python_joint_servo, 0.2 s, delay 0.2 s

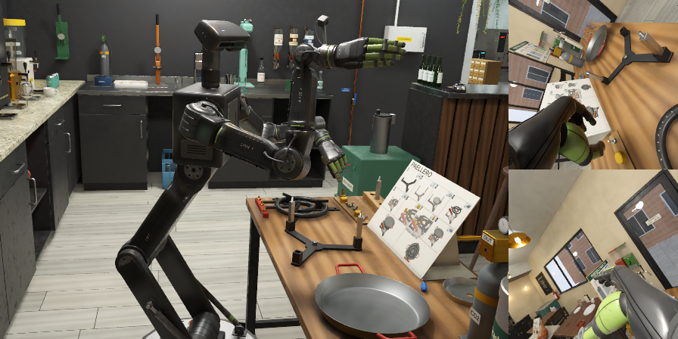R joints 72 18 -10 112 -7 -90 83, 570 -285 667, 96 24 -14, 27 -90 34, 96, tips 15 -12 123, 21 106 124, 4 106 125, -13 107 122, -28 104 102. L joints 26 52 -25 119 64 -65 -37, 470 213 175, 40 9 -91, -34 94 -5, 18, tips 15 -23 124, 15 -70 125, 7 -44 75, -10 -40 66, -21 -39 59. Torso joints 456. Base. Camera 441 -1658 734, -15 95 -28, 99 17 5
right.servo_j([1.262, 0.319, -0.168, 1.948, -0.130, -1.576, 1.454])
right.gripper.move(0.096)
right.move_thumb(0.015, -0.012, 0.123)
right.move_index(0.021, 0.106, 0.124)
right.move_middle(0.004, 0.106, 0.125)
right.move_ring(-0.013, 0.107, 0.122)
right.move_little(-0.028, 0.104, 0.102)
left.servo_j([0.451, 0.906, -0.433, 2.073, 1.118, -1.133, -0.650])
left.gripper.move(0.018)
left.move_thumb(0.015, -0.023, 0.124)
left.move_index(0.015, -0.070, 0.125)
left.move_middle(0.007, -0.044, 0.075)
left.move_ring(-0.010, -0.040, 0.066)
left.move_little(-0.021, -0.039, 0.059)
torso.move(0.456)
base.move(0.000, 0.000, 0.000)

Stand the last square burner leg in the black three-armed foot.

left.servo_j([0.513, 0.811, -0.413, 1.904, 0.743, -1.192, -0.254])
left.move_middle(0.006, -0.044, 0.075)
left.move_little(-0.021, -0.040, 0.059)
